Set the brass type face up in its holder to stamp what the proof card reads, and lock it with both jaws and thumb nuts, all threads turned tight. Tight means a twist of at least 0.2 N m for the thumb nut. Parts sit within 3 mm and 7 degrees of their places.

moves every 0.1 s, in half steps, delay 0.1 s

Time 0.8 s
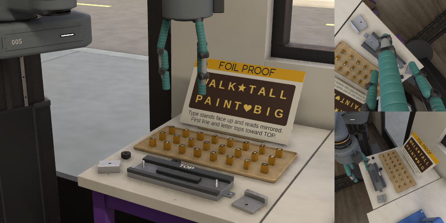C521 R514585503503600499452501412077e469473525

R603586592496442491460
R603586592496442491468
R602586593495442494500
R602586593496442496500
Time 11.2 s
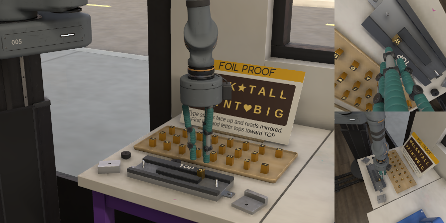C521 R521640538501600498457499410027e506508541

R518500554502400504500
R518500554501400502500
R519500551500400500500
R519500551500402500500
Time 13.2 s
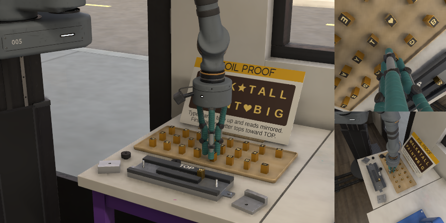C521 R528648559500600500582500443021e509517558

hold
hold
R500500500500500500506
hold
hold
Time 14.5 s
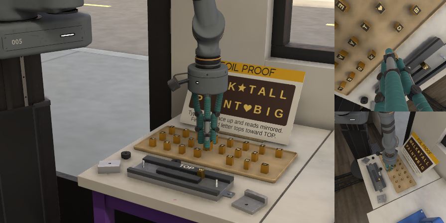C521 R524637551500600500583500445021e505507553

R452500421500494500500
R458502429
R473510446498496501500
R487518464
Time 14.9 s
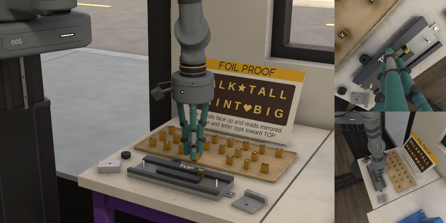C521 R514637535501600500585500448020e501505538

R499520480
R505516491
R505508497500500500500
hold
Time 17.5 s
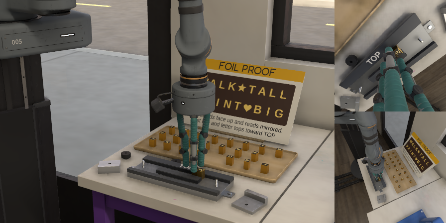C521 R515641530500600500586500448027e502510532

R513492536500482500500
R524498562500468500500
R531500590500452500500
R538500608500442500500
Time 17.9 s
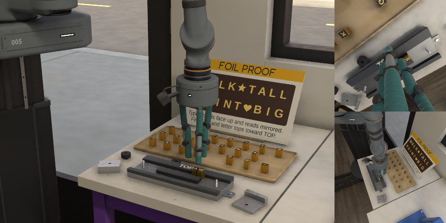C521 R518640540500600500594500465030e503508539

R541500618500438500500
R541500620500436500500
R541500618500436500500
R539500615500438500500
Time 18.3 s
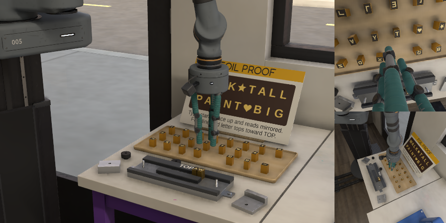C521 R527640566500600500599500513030e506510560

R532506596500448500500
R525510573502462499500
R516512541502478499500
R508512516502490499500
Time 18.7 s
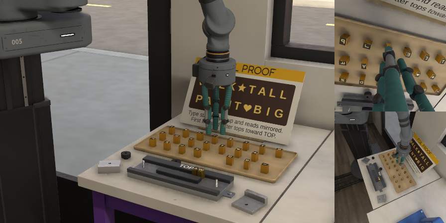C521 R534641585499600500589501546030e507515576

R502508504
hold
R500500500
hold
hold
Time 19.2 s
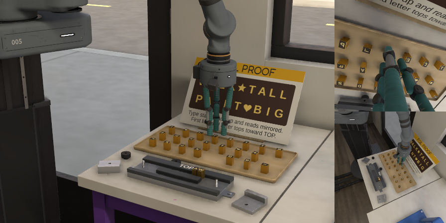C521 R534643586499600500587500549030e507517577

R502508499
R504516498499500498500
R503522501
R501522502500500500487
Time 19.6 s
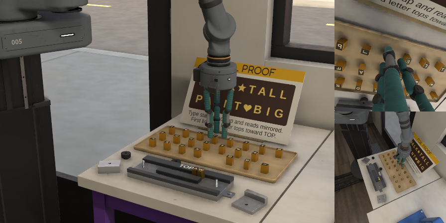C521 R534645586500600500587500549030e507518577

R500514500
hold
R502500499
hold
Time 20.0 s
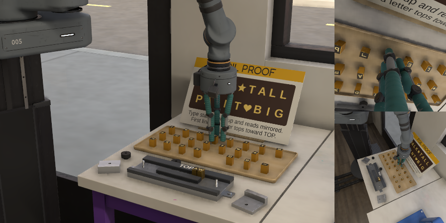C521 R534648586500600500587500549021e508521578

R500500500500500500494
hold
R500498500
R500482500
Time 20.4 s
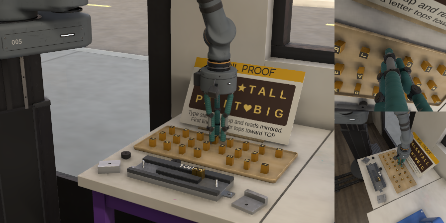C521 R535648586500600500587500549020e508521578

R500466500
R496454497500504500500
R495454494500510500500
R491472482500530500500
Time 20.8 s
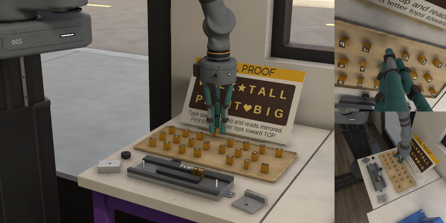C521 R534640585501600500589499547020e507515577

R487490469501552502500
R480500454501576502500
R472502443501596502500
R470500439500604500500
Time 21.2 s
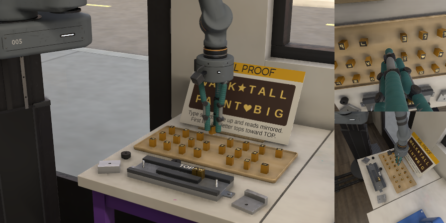C521 R531637577500600500600500501020e506510572

R470498439500604500500
R470500439501604502500
R472500438501606502500
R472500438500604500500
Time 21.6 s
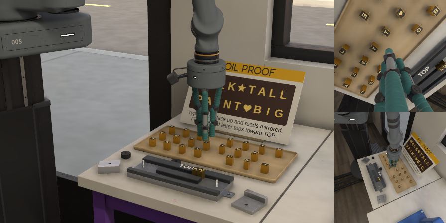C521 R524637564500600500570500429020e505507563

R470500439500604500500
R470500439500606500500
R470500439500604500500
R470500439501604502500
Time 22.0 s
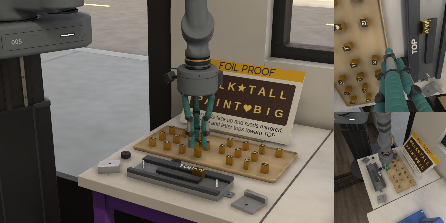C521 R517637550500600500497500400020e505505552

R471500441501602502500
R472502443500598500500
R474504448498588501500
R483510461500562500500e489510463
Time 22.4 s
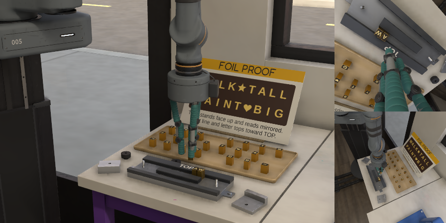C521 R512637537500600500428500430020e503504540

R493518477500538500500
R500520487500518500500
R508516494
hold
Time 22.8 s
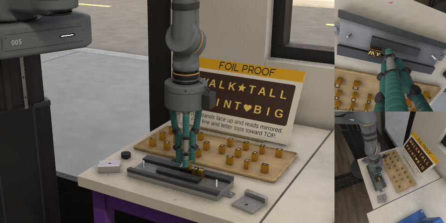C521 R510641532499600500413500451020e502508534

hold
hold
hold
hold
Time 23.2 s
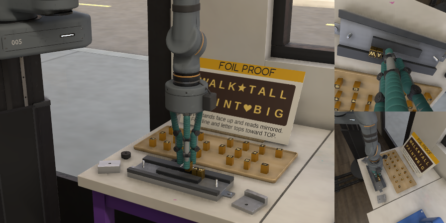C521 R511641532500600500413500451020e502509534

R503504496500498500500
R504508496500494500500
R504508496
R505508497
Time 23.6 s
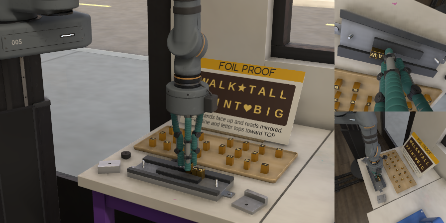C521 R511643532500600500414500448020e503510533

R505510497
R503510496
R502506499
hold
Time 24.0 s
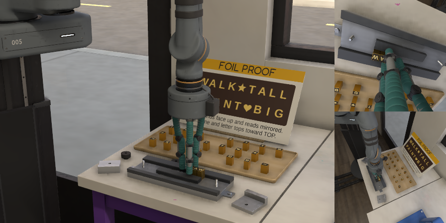C521 R512645531500600500414500448020e503512533

R500500500
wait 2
R500500500500498500510
R500500500500498500506
R500500500500500500500
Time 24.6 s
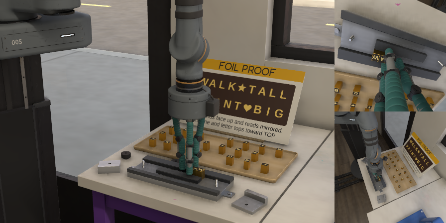C521 R512645531500600500415500448021e504512533

hold
hold
hold
R500486500
R500474500500500500505
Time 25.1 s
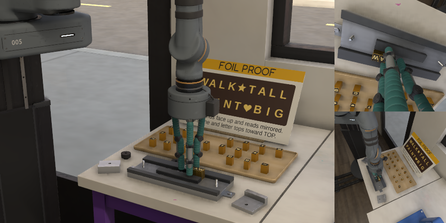C521 R512645531500600500415500448027e504512533

R499474503
R502484513500496500500
R509492540498486501500
R515498571498478501500
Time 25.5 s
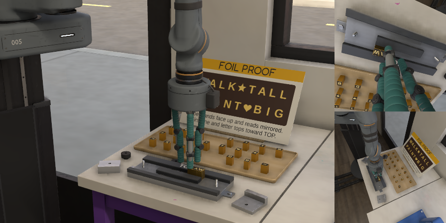C521 R513640532500600500415500447032e503507534

R522502603498468501500
R527502623498462501500
R525506610500466500500
R521510583498474501500
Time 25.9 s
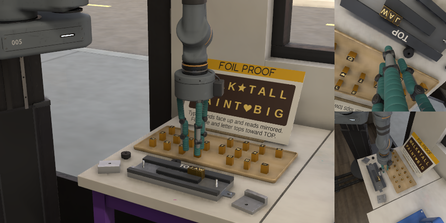C521 R517640553500600500430500429031e507507553

R515512548500484500500
R508510521500494500500
R504506504500498500500
hold
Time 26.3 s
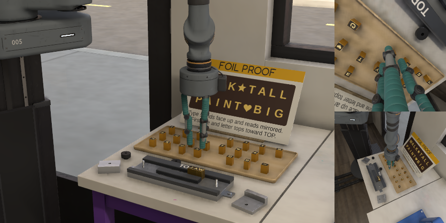C521 R520642565500600500440500420031e509510565

hold
hold
R503508501
R503518501
